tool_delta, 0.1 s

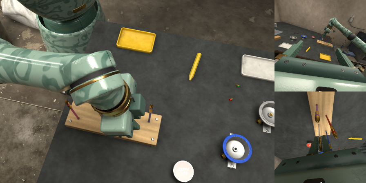R -4 518 156, 28 96 -2, 7 0 100, 14. L 150 386 623, -18 10 -98, -98 -6 18, 110. Camera 627, 0 92 40, 100 0 0

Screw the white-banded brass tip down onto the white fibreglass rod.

R500504501484501443500 L500500500
